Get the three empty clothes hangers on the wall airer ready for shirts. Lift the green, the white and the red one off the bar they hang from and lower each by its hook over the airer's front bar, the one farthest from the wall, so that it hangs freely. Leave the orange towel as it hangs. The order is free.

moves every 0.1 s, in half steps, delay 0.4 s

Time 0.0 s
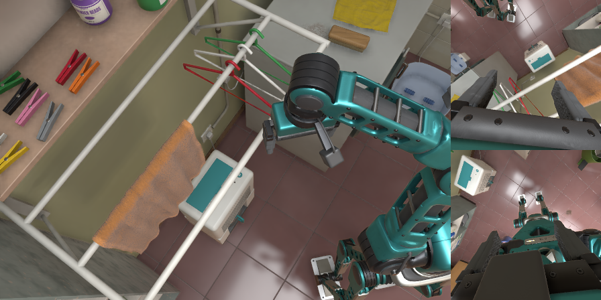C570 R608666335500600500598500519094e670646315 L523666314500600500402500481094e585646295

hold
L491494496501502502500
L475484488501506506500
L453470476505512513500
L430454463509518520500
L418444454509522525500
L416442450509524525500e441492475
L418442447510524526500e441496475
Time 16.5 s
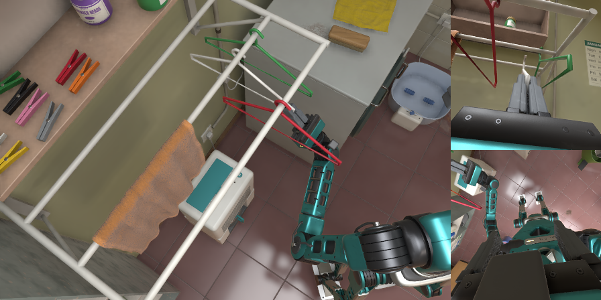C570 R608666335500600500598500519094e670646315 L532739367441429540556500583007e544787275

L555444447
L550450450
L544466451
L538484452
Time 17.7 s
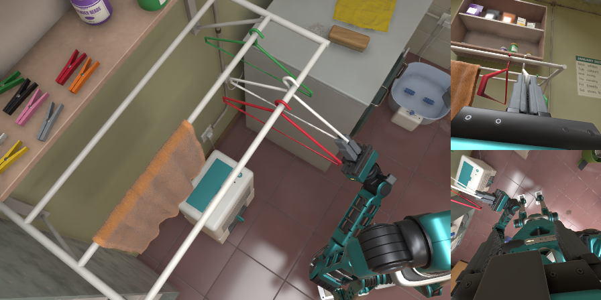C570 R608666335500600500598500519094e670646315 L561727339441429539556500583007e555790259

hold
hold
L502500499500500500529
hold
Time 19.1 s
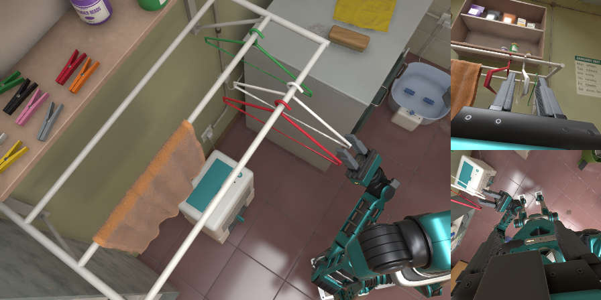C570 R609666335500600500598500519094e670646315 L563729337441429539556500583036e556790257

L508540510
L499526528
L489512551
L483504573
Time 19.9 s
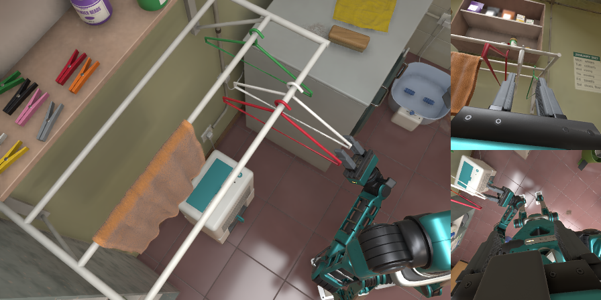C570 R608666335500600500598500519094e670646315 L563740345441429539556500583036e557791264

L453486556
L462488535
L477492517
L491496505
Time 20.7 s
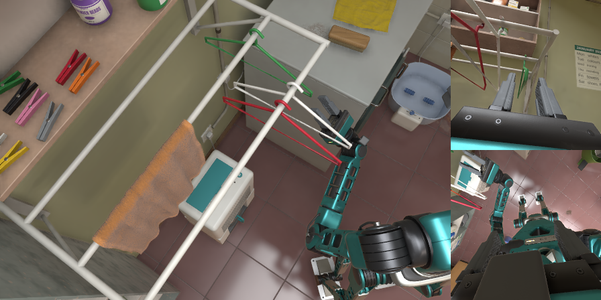C570 R609666335500600500598500519094e670646315 L549737371441429539556500583036e554789283

L482484517
L474478519
L470476521500500500464
L472476520
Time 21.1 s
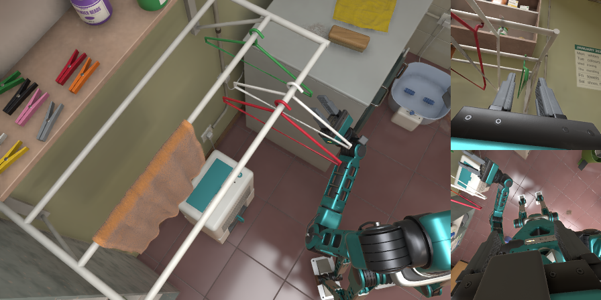C570 R609666335500600500598500519094e670646315 L548736372441429539556500583036e554789283

L478480514
L489490508
hold
L500500500
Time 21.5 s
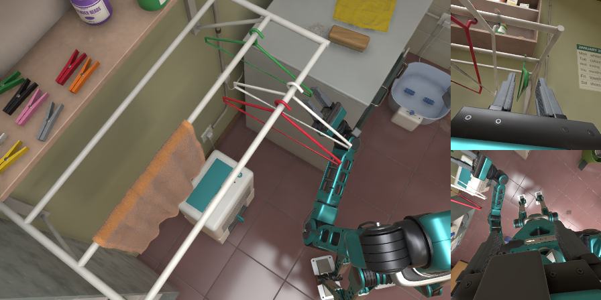C570 R608666335500600500598500519094e670646315 L542731376441429539556500583033e551787287

hold
hold
hold
L495494503
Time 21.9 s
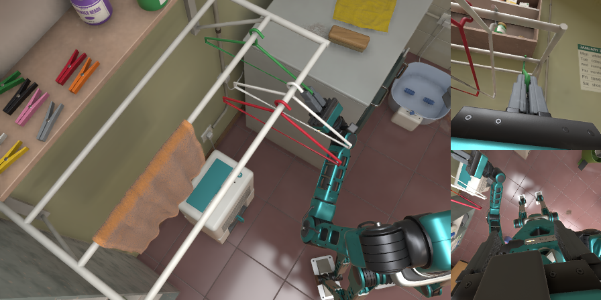C570 R609666335500600500598500519094e670646315 L541729377441429539556500583007e551787288

L490488508
L483482511
L482478512
L483480511
L487486509
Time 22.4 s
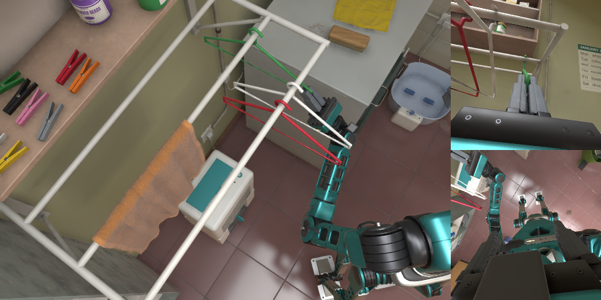C570 R608666335500600500598500519094e670646315 L540728378441429539556500583007e550787289

L493492504
hold
hold
hold
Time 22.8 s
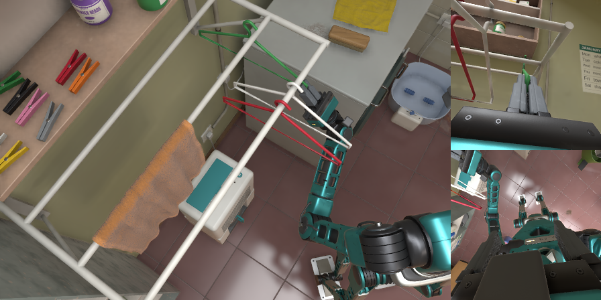C570 R608666335500600500598500519094e670646315 L536724381441429539556500583007e549785291

L488504507
L476510515
L476524515
L487540509
L505552497
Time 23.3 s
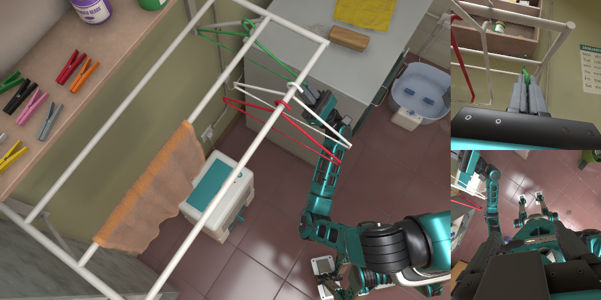C570 R609666335500600500598500519094e670646315 L536724381441429539556500583007e548785292

L522558486
L538548474
L553530464e517512472
L558506457
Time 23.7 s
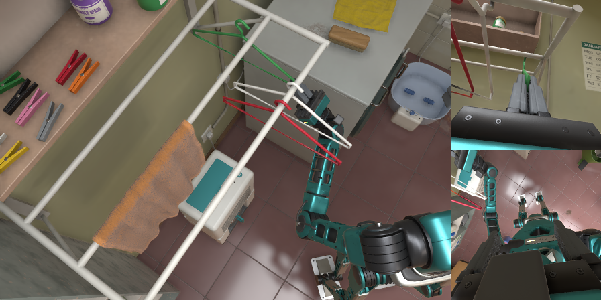C570 R608666335500600500598500519094e670646315 L532731383441429539556500583007e548785291

L562484455
L563462452
L562446450
L559444449
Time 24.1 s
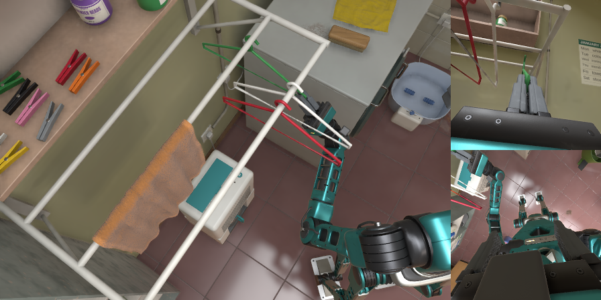C570 R608666335500600500598500519094e670646315 L541739377441430540556500583007e552788285

L554450452
L547466453
L541482455
L534496463
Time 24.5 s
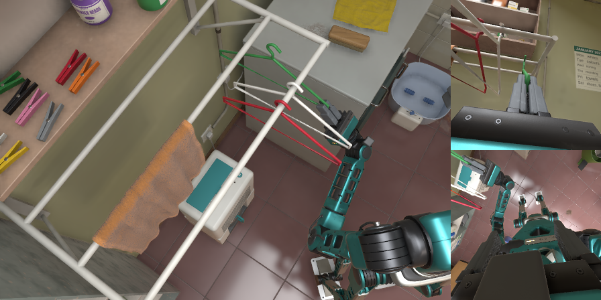C570 R609666335500600500598500519094e670646315 L555731366441430539556500583007e558790280

L528506471
L521514480
L517518486
L517520489
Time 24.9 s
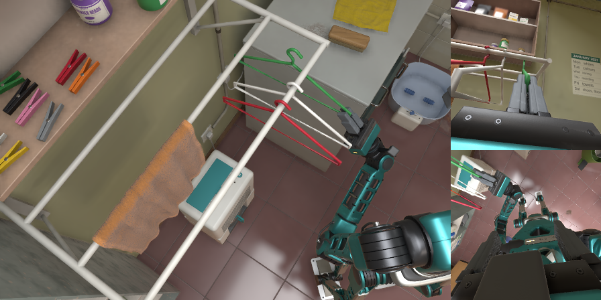C570 R609666335500600500598500519094e670646315 L565724356441430540556500583007e563792275

L516518491
L509510495
hold
hold
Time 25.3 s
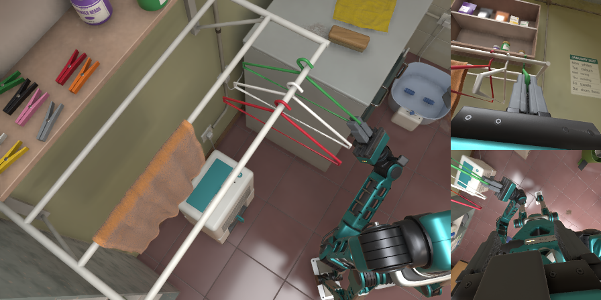C570 R608666335500600500598500519094e670646315 L570727351441429539556500583007e564792272

L502502499500500500529
hold
hold
hold
hold
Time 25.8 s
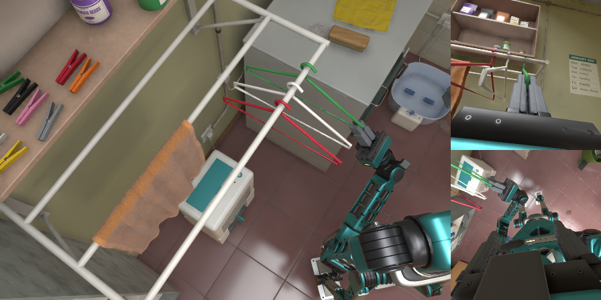C570 R608666335500600500598500519094e670646315 L571729351441429539556500583007e565792271

hold
hold
hold
L502506499
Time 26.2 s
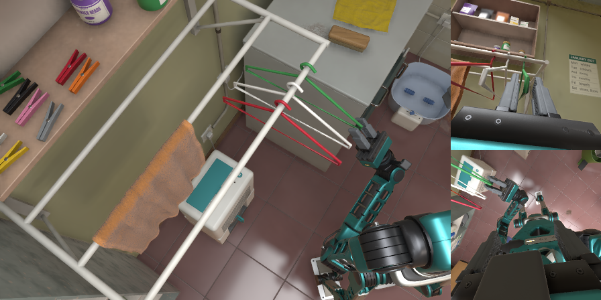C570 R609666335500600500598500519094e670646315 L572729350441429539556500583034e565792271

L505516497
L510534492
L515552490
L518562488e488500491
L520564487e483498498
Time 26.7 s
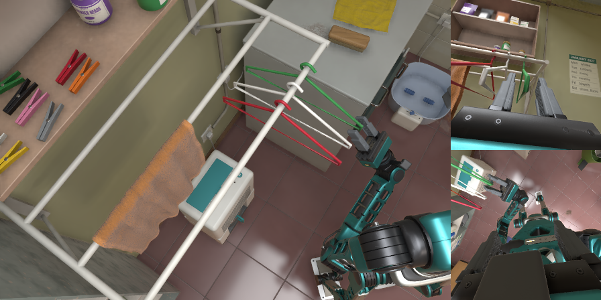C570 R608666335500600500598500519094e670646315 L572730350441429539556500583036e565792270

L517554489500500500540e488498502
L511540492500500500540e496500500
L506524494500500500540
L502510499500500500540
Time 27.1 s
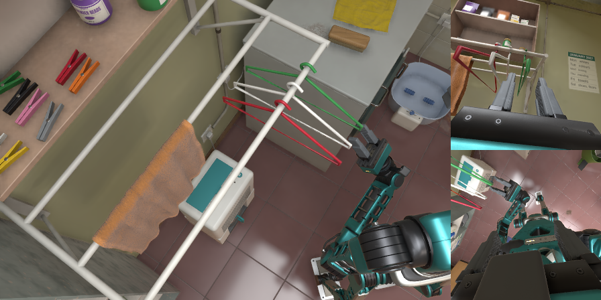C570 R609666335500600500598500519094e670646315 L575742348441429539556500583036e563792268

L500502500500500500539
hold
hold
hold
